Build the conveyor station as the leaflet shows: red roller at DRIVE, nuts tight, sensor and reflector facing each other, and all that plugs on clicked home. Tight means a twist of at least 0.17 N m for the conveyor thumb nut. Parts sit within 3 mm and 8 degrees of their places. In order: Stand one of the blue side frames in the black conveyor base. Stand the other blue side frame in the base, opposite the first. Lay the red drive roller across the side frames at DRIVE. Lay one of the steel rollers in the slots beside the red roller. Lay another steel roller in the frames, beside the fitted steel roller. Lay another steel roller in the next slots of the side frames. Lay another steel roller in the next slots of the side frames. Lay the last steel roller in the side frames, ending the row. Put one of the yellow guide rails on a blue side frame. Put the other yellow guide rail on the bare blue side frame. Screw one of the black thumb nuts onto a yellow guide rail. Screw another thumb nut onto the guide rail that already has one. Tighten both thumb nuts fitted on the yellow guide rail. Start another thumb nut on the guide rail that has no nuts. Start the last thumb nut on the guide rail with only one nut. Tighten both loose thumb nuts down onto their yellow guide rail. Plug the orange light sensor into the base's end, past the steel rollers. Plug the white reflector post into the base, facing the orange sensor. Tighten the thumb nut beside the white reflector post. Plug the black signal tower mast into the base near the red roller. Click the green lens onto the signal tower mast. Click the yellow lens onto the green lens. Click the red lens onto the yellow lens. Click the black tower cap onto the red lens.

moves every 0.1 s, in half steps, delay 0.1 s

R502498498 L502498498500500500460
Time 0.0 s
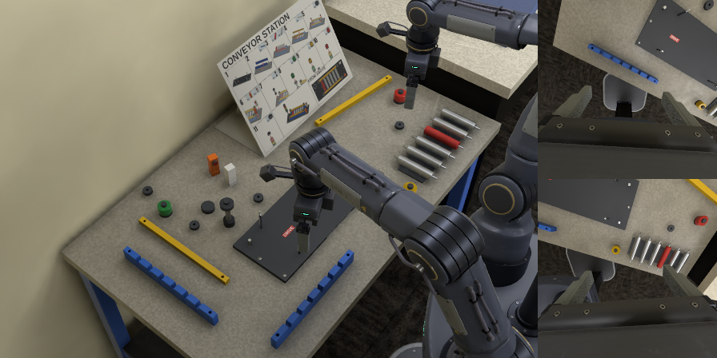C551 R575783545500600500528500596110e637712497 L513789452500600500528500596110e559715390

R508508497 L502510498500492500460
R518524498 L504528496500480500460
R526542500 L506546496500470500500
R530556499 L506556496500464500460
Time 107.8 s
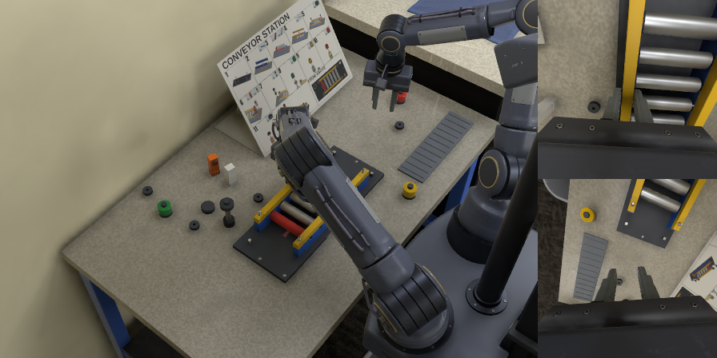C551 R562811559500600500403500525032e633725538 L505849528500600500578500437026e509747462

hold
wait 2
R511514515 L502464496
R523534532502502500500 L499432490500498500500
R532554545 L491426467500488500500
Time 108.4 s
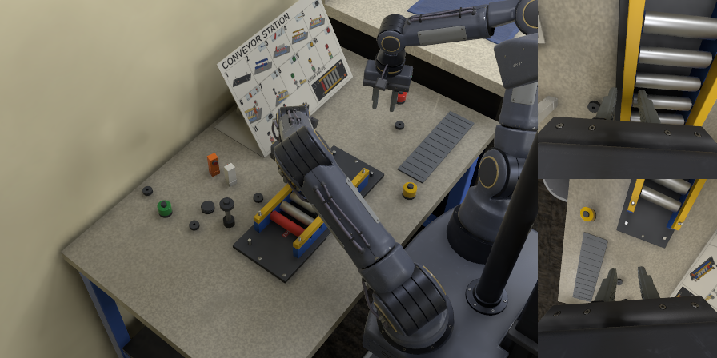C551 R563813561500600500403500525032e633726539 L505846528500600500578500437032e510746462

R534566551500502500512 L481436437500476500500
R535572555 L471444416500468500500
R535572555 L470452408500468500500
R537574555502502500500 L468458406500468500500
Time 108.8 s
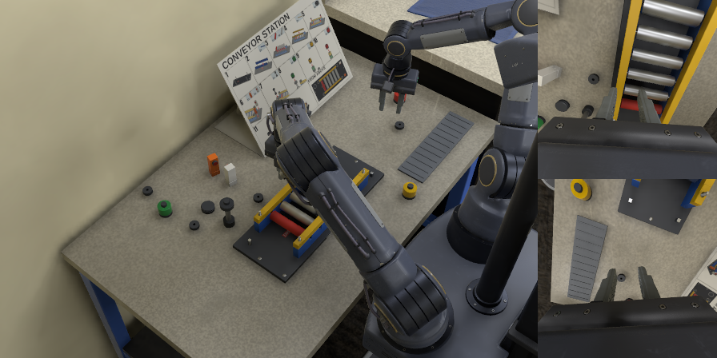C551 R570826571500600499404500526040e634731545 L501832517500600500586500449032e511734449

R537572557e508546542 L470458406500468498500
R537570555e510550541 L470458406500468498500
R534568551 L470456406500466500500
R525556538502502500500 L472458408498468500500
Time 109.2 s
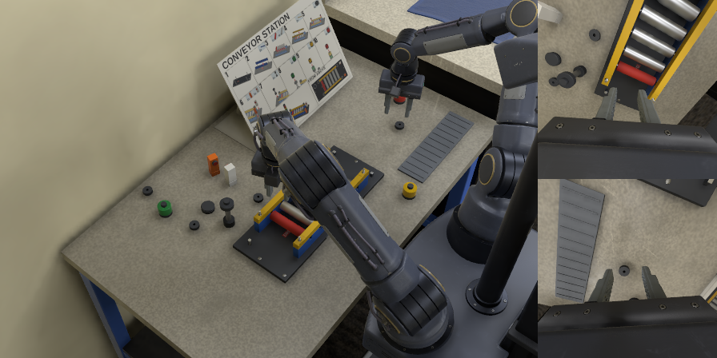C551 R578842584500600500404500527044e636740553 L495823498500600501596500471032e512725432

R518546527 L470458406498468500500
R511526513 L470458410500470500500
R504508504 L473462416500470500500
L478472430498476500500
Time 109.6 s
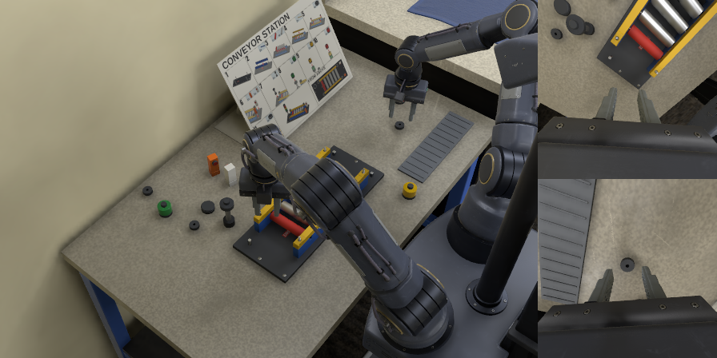C551 R582852590500600500404500528044e636747558 L488815479499600500600501493032e518718416

R500496498500500500500 L484486447498484500500
R500498498 L490496471500490500500
hold
L502498498
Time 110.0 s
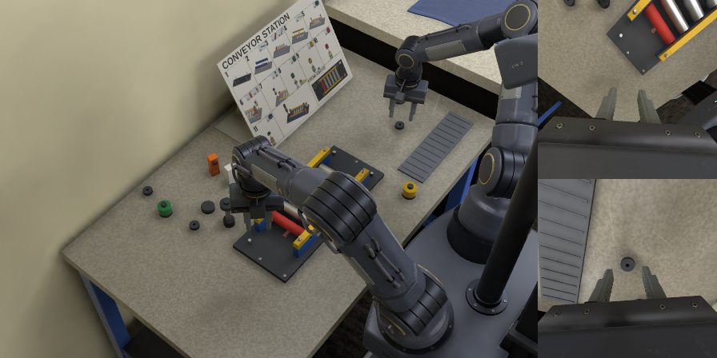C551 R582852590500600500404500528044e636747558 L485811468499600500600501507032e522716408

hold
R502502498
R500524498
R500548498
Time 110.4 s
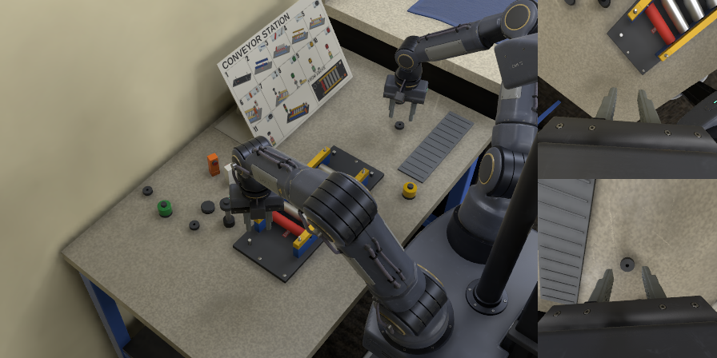C551 R582852590500600500404500528044e636747558 L485811468499600500600501508032e522716408

R500548498
R502532498
R502514498
hold
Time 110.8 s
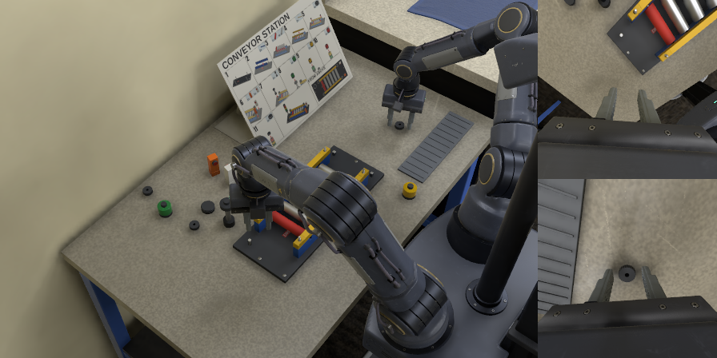C551 R582861590500600500404500528044e634752561 L485811468499600500600501508032e522716408

hold
R500498498500500500460
R500498498500500500460
R500498498500500500460
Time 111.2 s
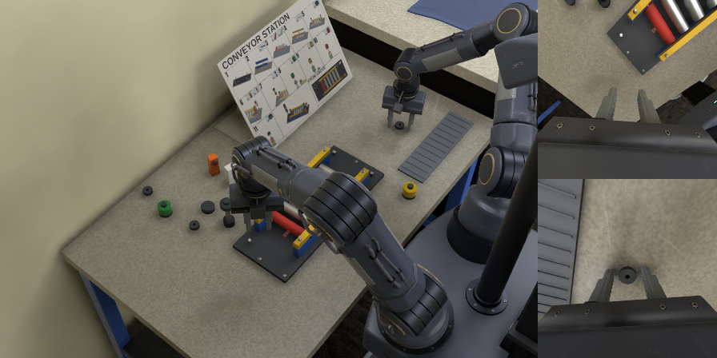C551 R582862590500600500404500528042e634752562 L485811468499600500600501508032e522716408

R502498498500500500466
hold
hold
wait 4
R490474481500486500500
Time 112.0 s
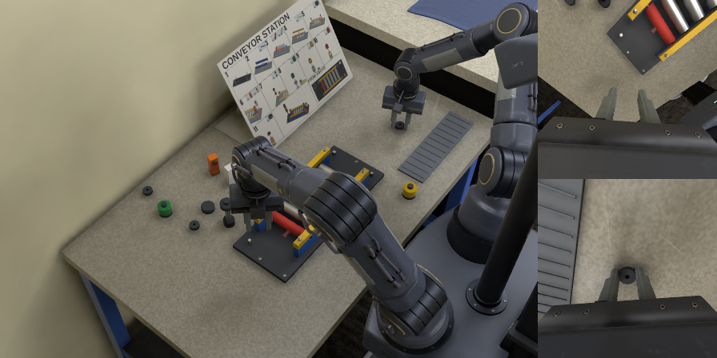C551 R582862590500600500404500528025e634752562 L485811468499600500600501508032e522716408

R479450460500468500500
R464446435502452500500
R453452416500438500500
R448458406500430500500e487480487 L500500498
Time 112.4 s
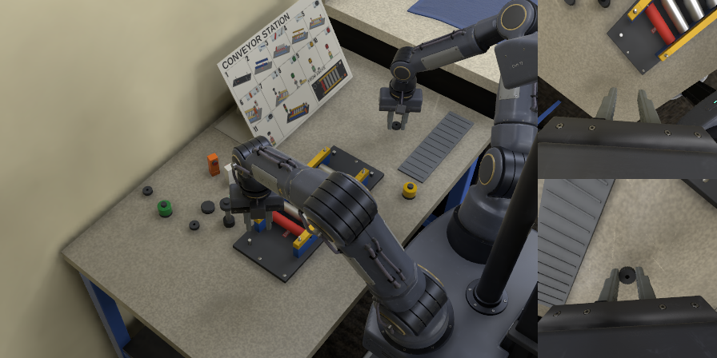C551 R576853580500600501400500502025e634747558 L485811468499600500600501508032e522716408

R450458406498430500500
R450460408498432500500
R450458406500430500500
R450460408500430500500
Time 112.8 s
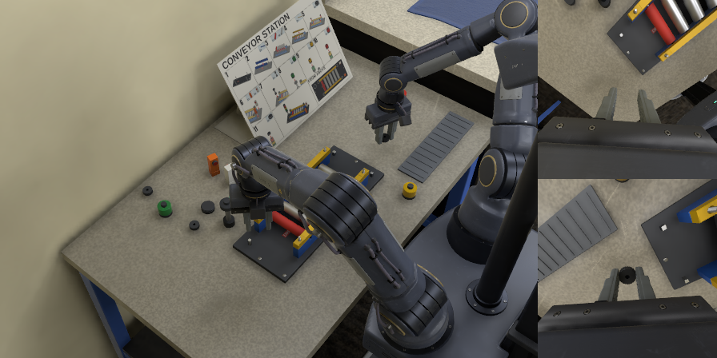C551 R565845561500600500412500453025e631742556 L485811468499600500600501508032e522717408

R450458406500430500500
R452462410498434500500
R453466414498436500500e458506506
R464488435498452500500e461516511
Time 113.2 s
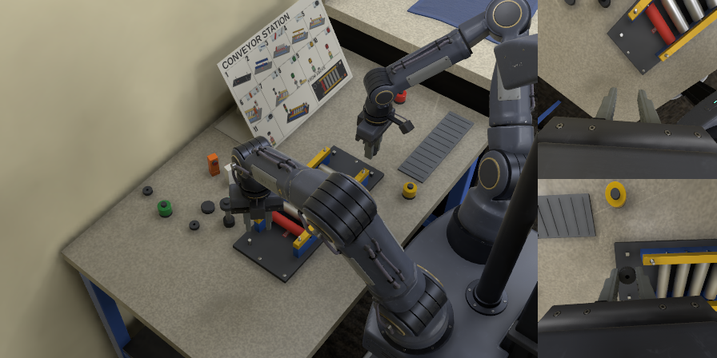C551 R555837542500600500446500416025e623740554 L485811468499600500600501508032e522717408

R478508458500470500500e467518513
R490512479500486500500
hold
hold
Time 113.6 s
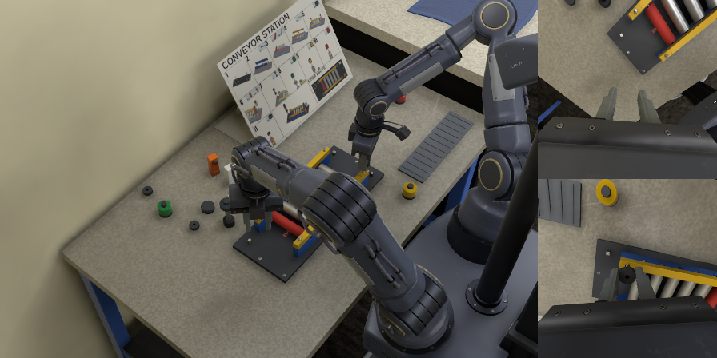C551 R550837534501600500463500407025e616743556 L485811468499600500600500507032e522716408

R502500500500500502500
hold
R502498498500500500500
hold
R502500500
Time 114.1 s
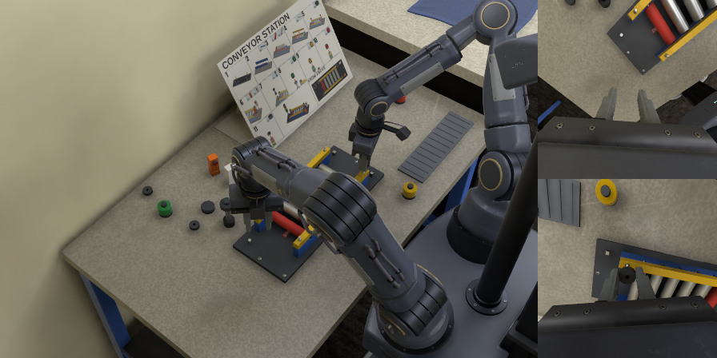C551 R550837534500600500463500407025e617743556 L485811468499600500600500508032e522716408

R502510500
R502522498
R502524498
R500518500
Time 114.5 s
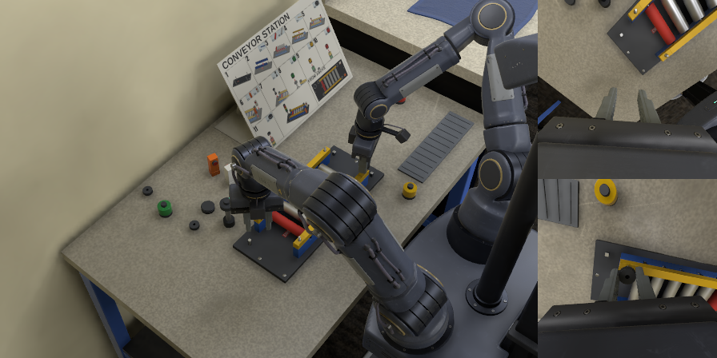C551 R551840534500600500463500407025e616744557 L485811468499600500600501508032e522716408

R500514500
R502514498
R502508498
hold
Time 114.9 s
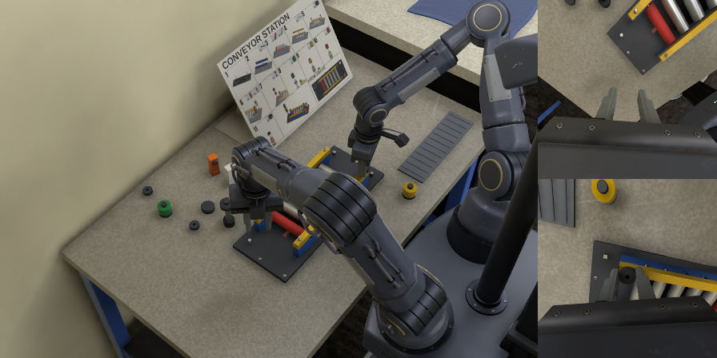C551 R550843534500600500463500407025e614746558 L485811468499600500600501508032e522716408

hold
L485498513500486500500
L466504529500470500500
L447528543500452500500
L438552551500438500512
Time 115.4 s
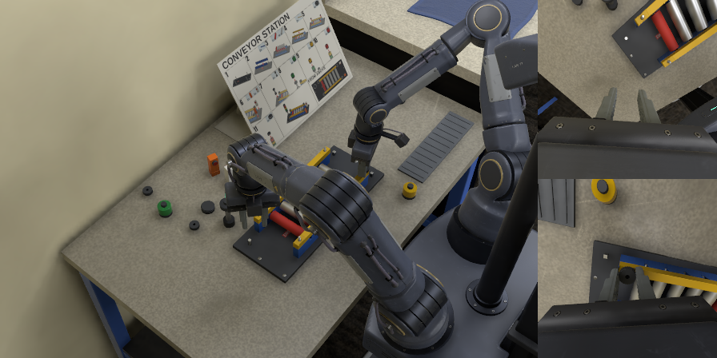C551 R550843534500600500463500407025e614746558 L481811471500600500598500518032e520717412

L432564556500434500500
L433566558500434500500
L432566556502434502500
L430568556500432502500
